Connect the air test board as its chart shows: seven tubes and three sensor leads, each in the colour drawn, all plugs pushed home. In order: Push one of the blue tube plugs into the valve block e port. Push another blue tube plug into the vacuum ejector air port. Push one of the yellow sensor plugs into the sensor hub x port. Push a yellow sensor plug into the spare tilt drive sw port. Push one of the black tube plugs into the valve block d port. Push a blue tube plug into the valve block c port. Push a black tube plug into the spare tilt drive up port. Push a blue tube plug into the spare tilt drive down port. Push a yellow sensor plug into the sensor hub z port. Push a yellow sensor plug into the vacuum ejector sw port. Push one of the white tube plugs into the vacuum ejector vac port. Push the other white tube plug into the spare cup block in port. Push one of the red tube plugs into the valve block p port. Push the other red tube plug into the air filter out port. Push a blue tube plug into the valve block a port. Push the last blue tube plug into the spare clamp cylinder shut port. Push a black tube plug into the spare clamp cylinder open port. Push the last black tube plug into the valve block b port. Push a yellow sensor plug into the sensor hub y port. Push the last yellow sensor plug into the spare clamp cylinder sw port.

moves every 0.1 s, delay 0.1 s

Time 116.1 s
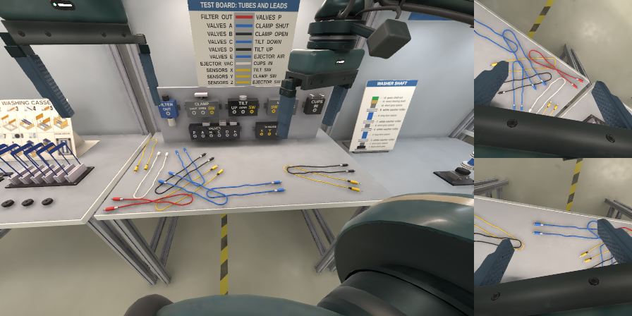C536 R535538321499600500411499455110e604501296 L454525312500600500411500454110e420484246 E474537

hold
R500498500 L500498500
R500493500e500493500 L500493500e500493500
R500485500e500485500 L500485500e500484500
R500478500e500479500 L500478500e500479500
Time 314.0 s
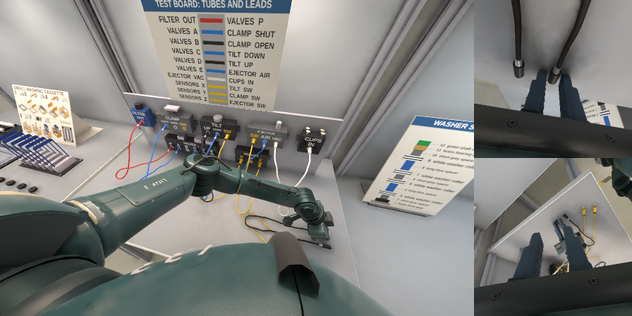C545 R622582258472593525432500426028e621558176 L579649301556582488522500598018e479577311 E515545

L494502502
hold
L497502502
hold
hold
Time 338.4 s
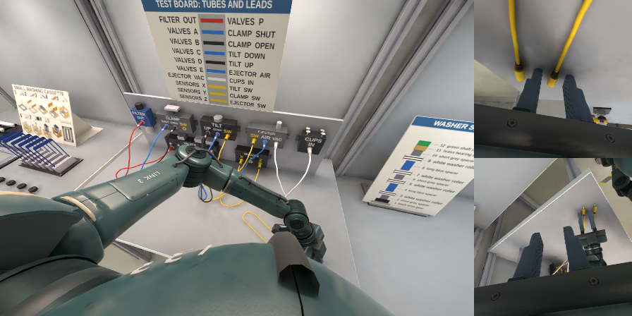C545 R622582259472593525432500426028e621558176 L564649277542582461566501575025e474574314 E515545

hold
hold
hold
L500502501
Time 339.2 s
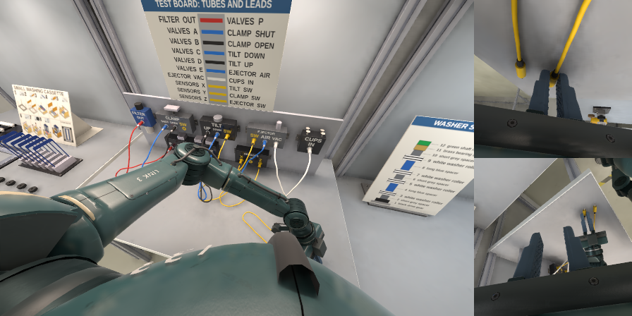C545 R622582258472593525432500426028e621558176 L563644277543582463566500576011e472568318 E515545

L474445507501487501500
L466446509501481503500
L460450512501476505500
L457454516501472506500
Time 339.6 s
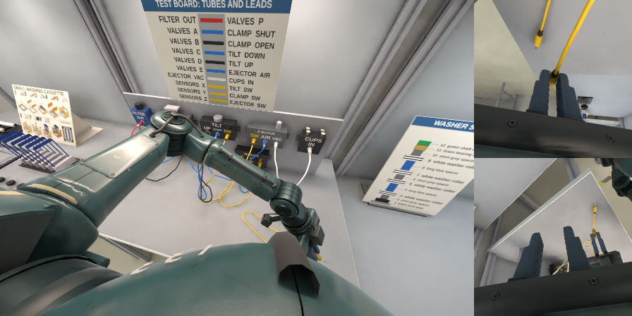C545 R622582258472593525432500426028e621558176 L553624280547584472551499586011e462554324 E515545

L454460523501468506500
L452466530501465507500
L452475539500461506500
L454484547499458505500
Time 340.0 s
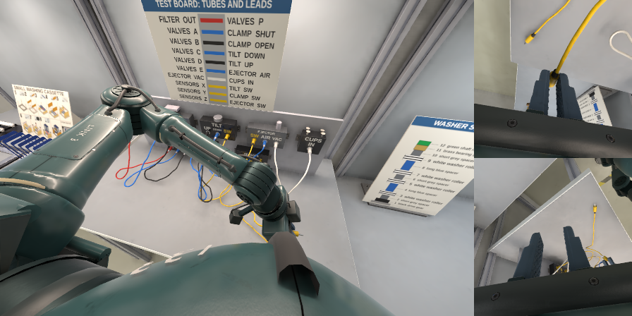C545 R622582258472593525432500426028e621558176 L531605291547588499502500600011e438541326 E515545

L461496555499456502500e459498493
Re500500500 L469508560501456499500e470506493
L479520563503458496500e481516495
Re500499499 L487528562504461495500e494524497
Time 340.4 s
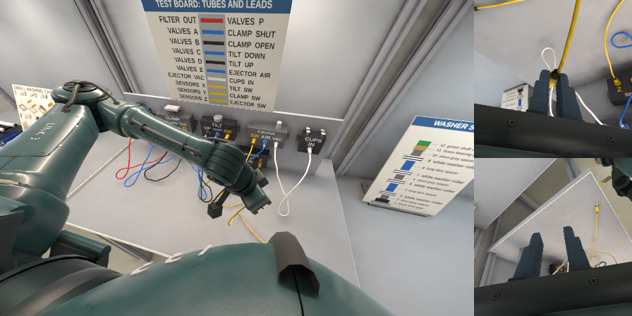C545 R622582258472593525432500426028e621558176 L517603311539589523449500586011e426541323 E515545

L494534560505465495500e506527500
L499538558505469496500
L503542555505473498500
L506541552504476499500
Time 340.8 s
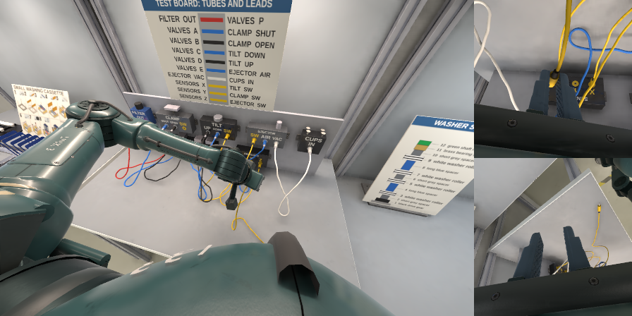C545 R622581258472593525432500426028e621558176 L514616336527584547413500549011e427551323 E515545

L506538546502484499500e525521500
L504533539501491499500
L502523528
L501514517
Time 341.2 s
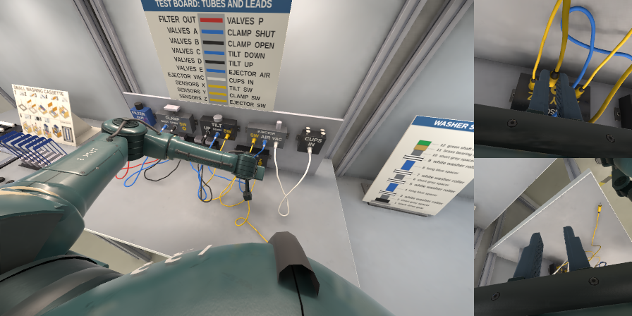C545 R622582258472593525432500426028e621558176 L515632356514582555403500525011e437561323 E515545

L501506508
hold
hold
hold
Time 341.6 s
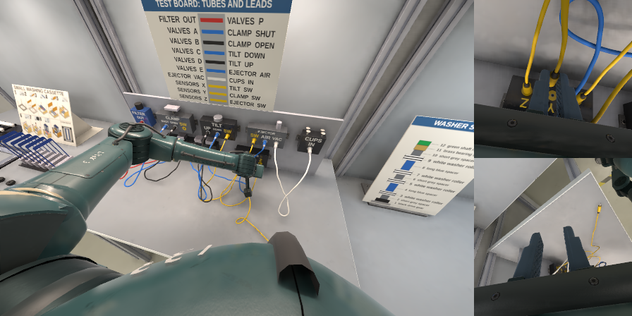C545 R622582258472593525432500426028e621558176 L515636361514582556403500525011e438563322 E515545

hold
L499500505501500500500
L498499510
L497498512502500499500
L497498512
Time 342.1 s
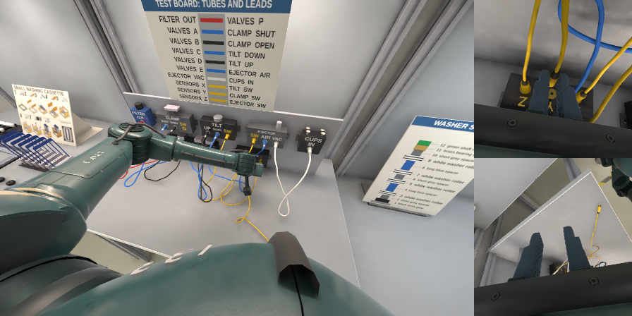C545 R622582258472593525432500426028e621558176 L515636364515581557403500525011e438563322 E515545

L498499511502500500500
L500499511
L502500510
L502500510
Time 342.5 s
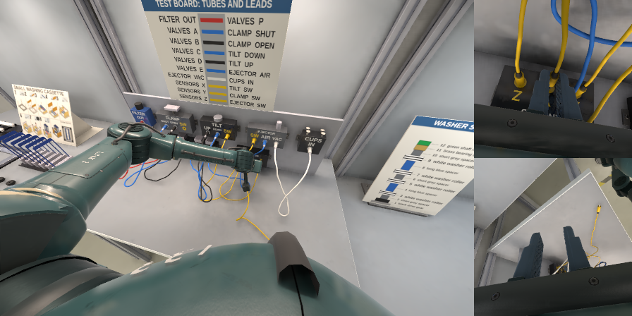C545 R622582258472593525432500426028e621558176 L514635368515580558403500525011e438563322 E515545

L501499509500499500500e504497501
L500499510501499499500e503498501
L500499511e503498501
L499499513502499500500
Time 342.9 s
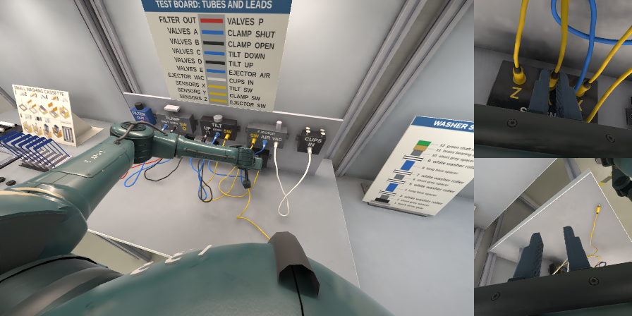C545 R622582259472593526432500426028e621558176 L515636371515580558403500525011e440562323 E515545

L498499514
L498499516
L497498517503498500500
L497498519
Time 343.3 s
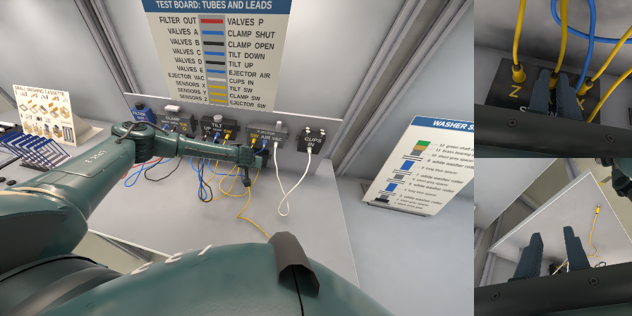C544 R622582259472593526432500426028e621558177 L515636373515580558403501525011e441562324 E515545

hold
hold
L498499510502499501500
L499500502501500501517
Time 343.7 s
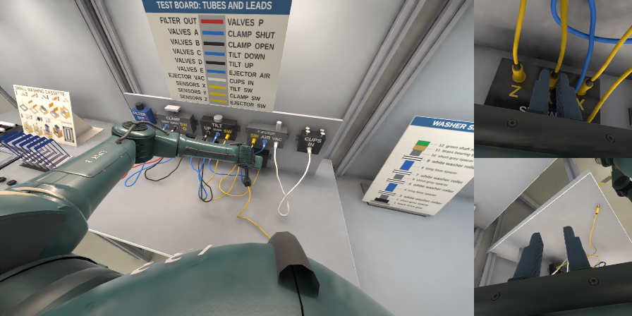C544 R622582259472593526432500426028e621558176 L515636373515580558403500525011e440562323 E515545

L500500500
hold
L500500499
L499500499
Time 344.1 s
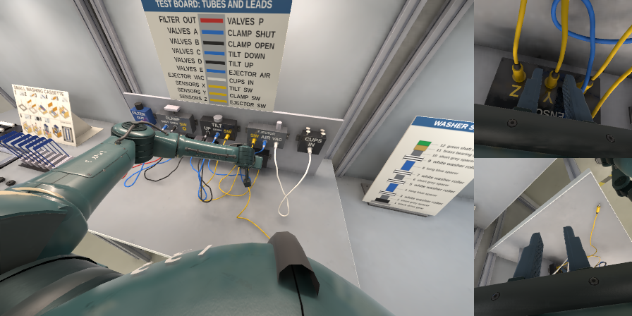C545 R622582259472593525432500426028e621558176 L515635372515580559403500525028e440562323 E515545

L498495494
L496488485
L493479470e484488501
L490474456e479487500
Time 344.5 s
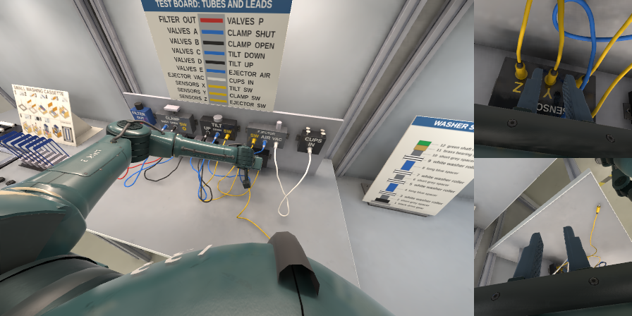C545 R622582258472593525432500426028e621558176 L514630365515580559403500525028e436560323 E515545

L490473447e481490499
L492475442e488491500
L497478439499504500500e496494500
L503482437498509501500e501497501
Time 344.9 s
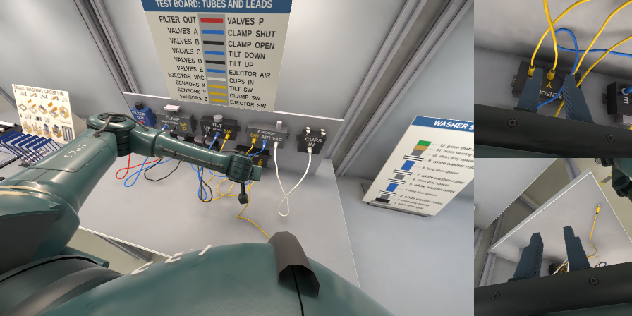C545 R622582258472593525432500426028e621558176 L511620345515579559403500525028e431557323 E515545

L510487435496519502500e503496502
L516491434495530503500e507493502
L523495434493537505500e513491504
L528499436493541506500e522490505
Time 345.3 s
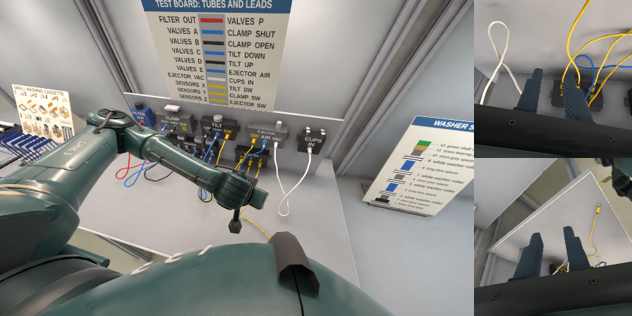C545 R622582259472593525432500426028e621558176 L517615315533584543421500561028e434554324 E515545

L532504440494543507500e529491506
L533507444496544506500e536492504
L535510448498544503500e537494503
L535513452500544500500e537495501
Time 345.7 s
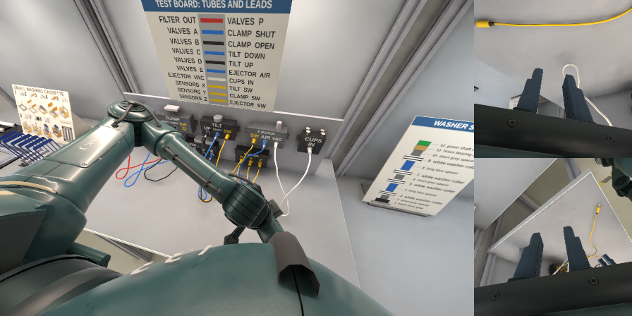C545 R622582258472593525432500426028e621558176 L531617291544589513473500596028e448550326 E515545

L534516457500543497500
L533518462499543495500
L530522466498543493500
L527525470497542492500e543484492
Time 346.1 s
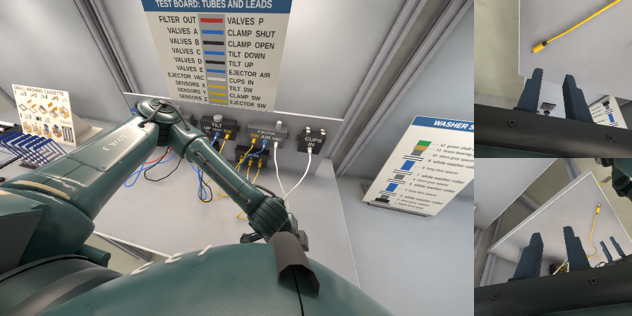C545 R622582258472593525432500426028e621558176 L545625274547586482535500594028e463549325 E515545

L521527479497535494500e543483490
L516526490499526496500e531500490
L510524495499517497500
L504520497499509498500
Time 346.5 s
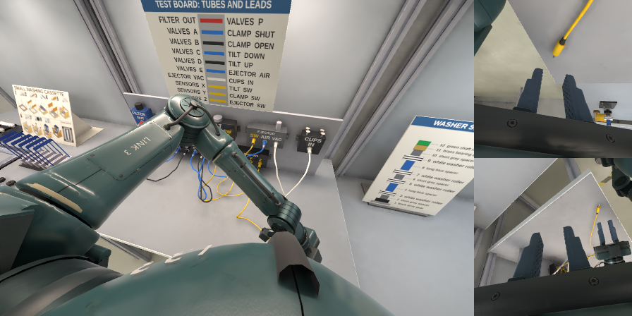C545 R622582259472593525432500426028e621558176 L552635268541583462568500573028e475546322 E515545

L501513499
L500506500
hold
hold
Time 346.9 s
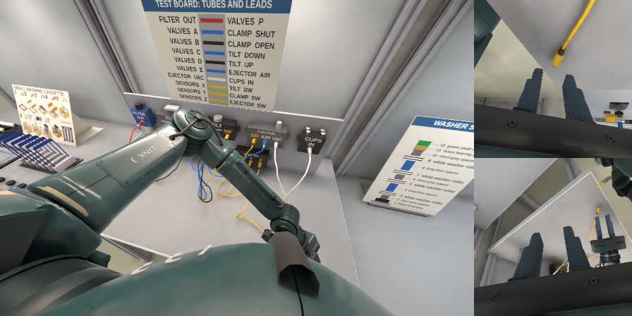C545 R622582258472593525432500426028e621558176 L553640267540582459571500570028e476553320 E515545

L501505501500502500500
L502510501500505500500
L503514501500504500500
L502516501500502500500
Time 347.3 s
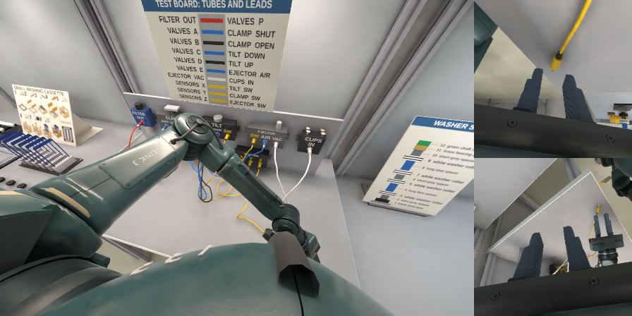C545 R622582258472593525432500426028e621558176 L553643268539582457574500567028e476556320 E515545

L501515500500501500500e503511496
L501513500
L501509501
L500506501500500500472
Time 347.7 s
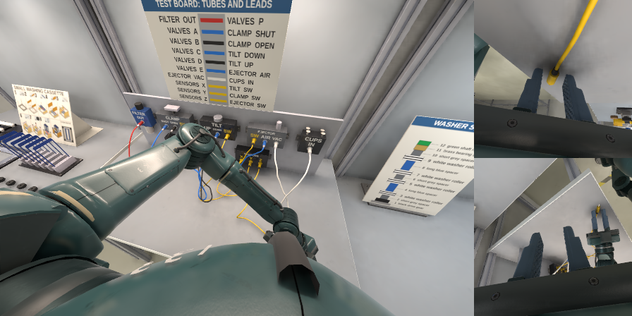C545 R622582258472593525432500426028e621558176 L554648268538582456575500566028e476561318 E515545

hold
hold
hold
hold
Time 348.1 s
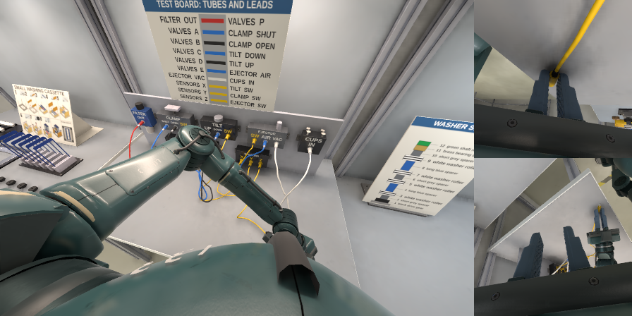C545 R622582259472593525432500426028e621558176 L554649268538581456575501566011e476562318 E515545

hold
L501502501
L501494501
L498483502501500500500
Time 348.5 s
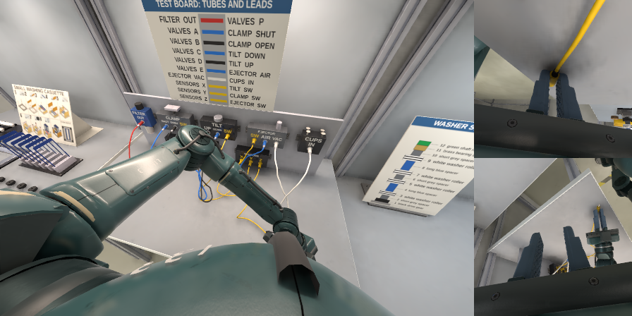C545 R622582258472593525432500426028e621558176 L554648268538582456575500566011e476561318 E515545

L488466505e490470511
L476455511e476459516
L463455518
L453462522
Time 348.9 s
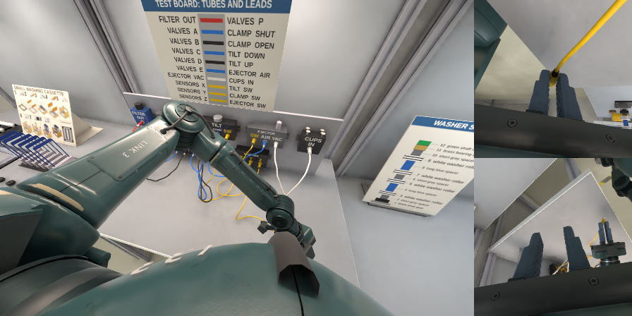C545 R622582258472593525432500426028e621558176 L544632272538582457575500566011e466547324 E515545

L447469525
Re500500500 L444473528e430480503
L443477530500496501500
L443480531501491501500
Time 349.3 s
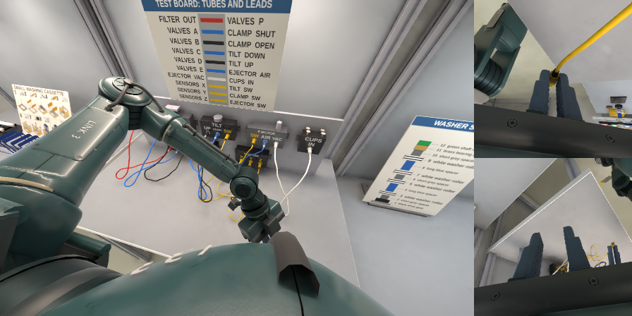C545 R622582258472593525432500426028e621558176 L524620282539582457575500567011e445540326 E515545

L442482532501487502500e424484478
L443483533501483502500e424491468
L443485535502481503500e424498459
L443486536502479504500e429506451
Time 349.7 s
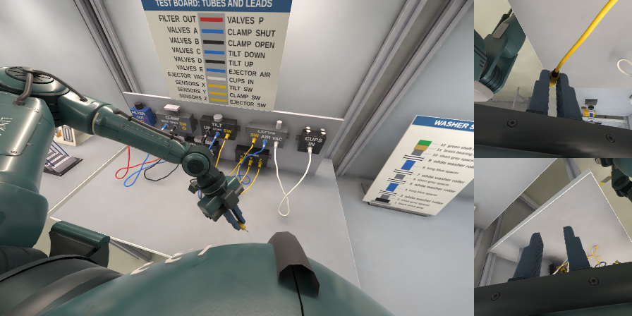C545 R622581258472593525432500426028e621558176 L498612297546584470556499583011e405533312 E515545

L442487539502476505500e439509446
L442489540502474506500e451507446
L443489543502472506500
L445490545501470506500
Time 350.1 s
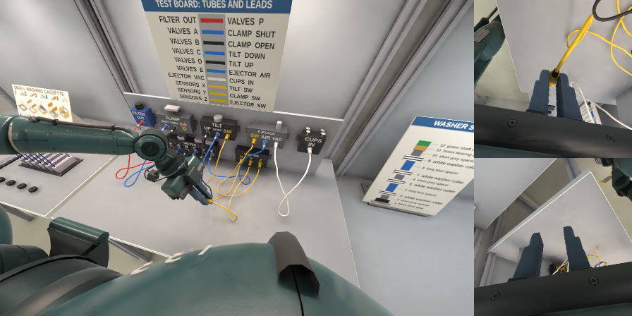C545 R622582258472593525432500426028e621558176 L474606313547588490522500597011e383537289 E515545

L446491548500467505500
L447492550500464503500
L451492553500460501500
L455493555500457498500
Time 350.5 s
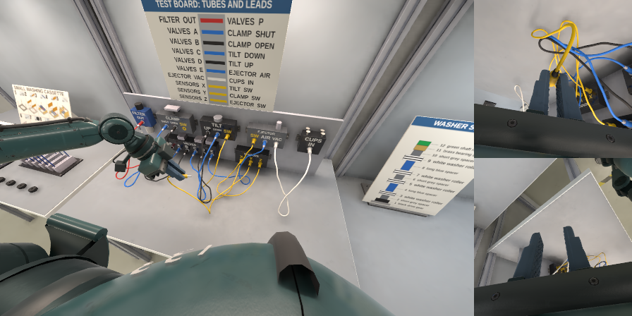C545 R622582258472593525432500426028e621558176 L455603331543590510479500598011e377540278 E515545

L463495556502456496500
L471497556504456495500
L481499556506457494500
L490501556507458494500
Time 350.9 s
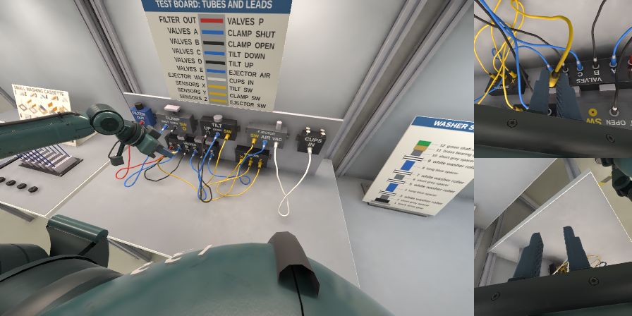C545 R622582258472593525432500426028e621558176 L440601354533587538424500565011e376541275 E515545

L500504554506466496500
L507505550504476498500
L508504538502487500500e521492533
L507503524e515493521
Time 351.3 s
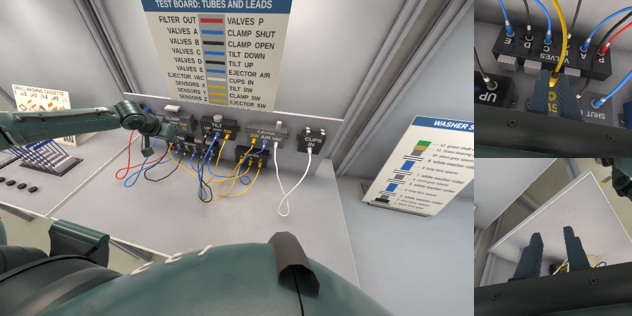C545 R622582258472593525432500426028e621558176 L440603377515582555403500526011e385537292 E515545

L504501511
L501501503500500500500
hold
hold
L499500507501500500500
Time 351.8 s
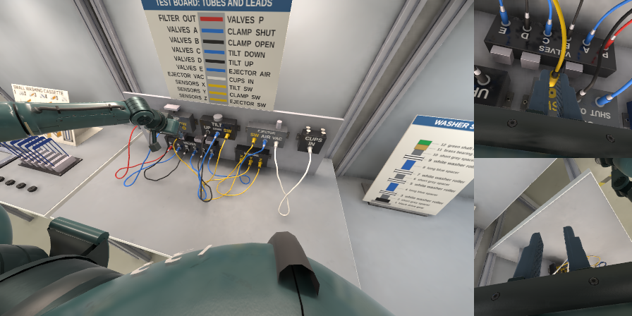C545 R622581258472593525432500426028e621558176 L441603380514582556403500525011e387535295 E515545

L498500513
L499500516501500500500
L500500515501499500500
L502500513
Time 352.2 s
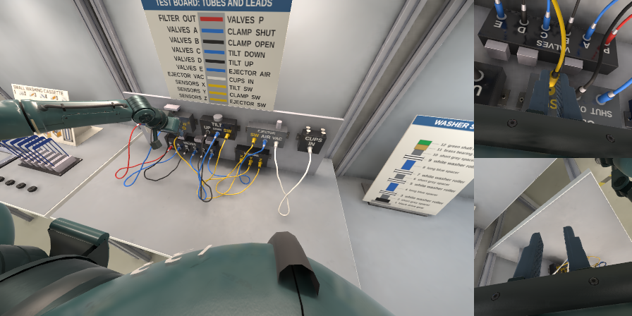C545 R622581258472593525432500426028e621558176 L440603385514581557403500525011e389535298 E515545

L503500511501500500500
L503499509
L503499509501500499500
L503498512502500499500
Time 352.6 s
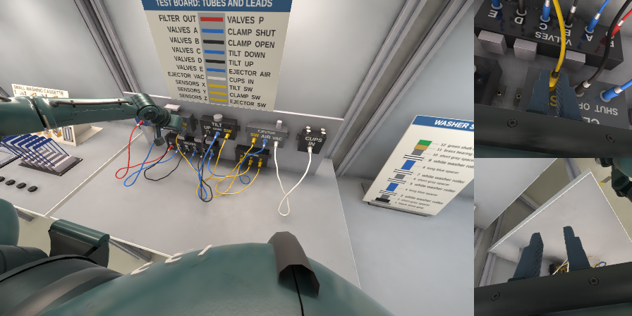C545 R622581259472593526432500426028e621558176 L441603389514581557403499524011e391535300 E515545

L503498512
L504497514503500499500
L504497517504500499500
L505496518
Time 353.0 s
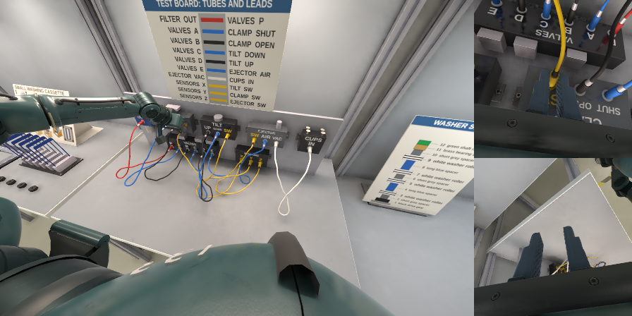C544 R622581259472593526432500426028e621558177 L442603391514581557403500524011e393535303 E515545

L504496518
L504496518505501499500
hold
hold
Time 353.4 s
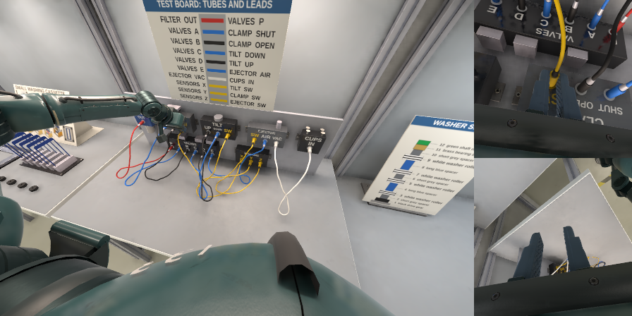C544 R622581259472593526432500426028e621558177 L442603392514582556403500524011e393535304 E515545

L502498509504500499500
L500499501502500499517
L500499500
hold
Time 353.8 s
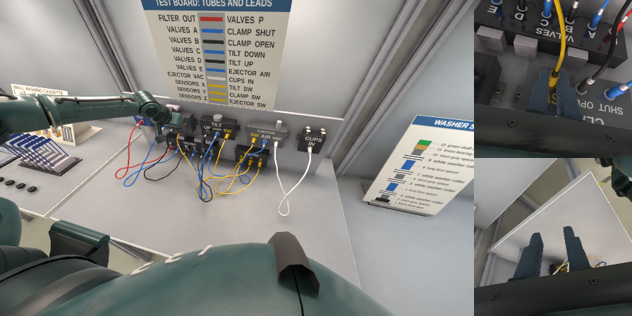C545 R622581258472593525432500426028e621558176 L442602391514581556403500524021e392535301 E515545

L500500499
L499500498
L498496492
L496489484e489494487
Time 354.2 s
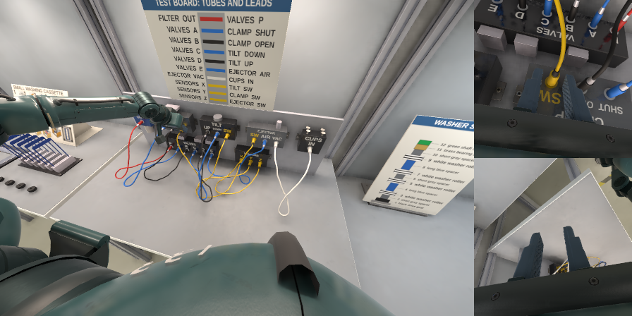C545 R622581258472593525432500426028e621558176 L441602390515581557403500524028e392536301 E515545

L491482468499504501500
L487478453497509502500
L484478443494515503500
L483478440492520504500
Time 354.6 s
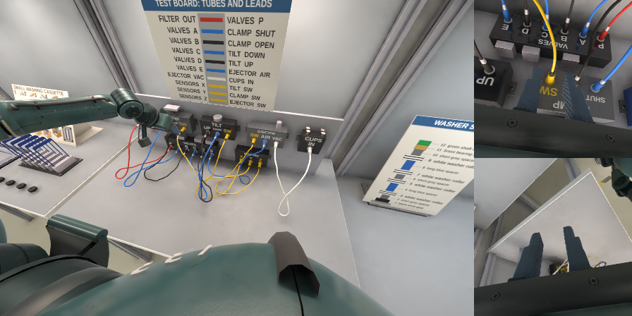C545 R622581258472593525432500426028e621558176 L437594372519583552407499536028e380536285 E515545

L483479439491524505500
L482480438491526505500
L480481437492527506500
L478482437494528506500
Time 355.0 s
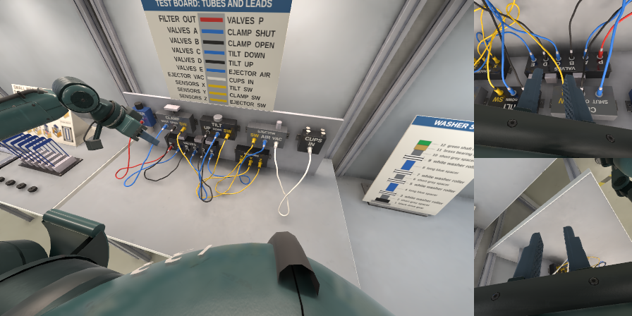C545 R622581258472593525432500426028e621558176 L429585346528590533425499566028e373544265 E515545

L476484438496530504500e495524456
L473488440497531503500e499527458
L473495446498530502500
L474500454499526501500
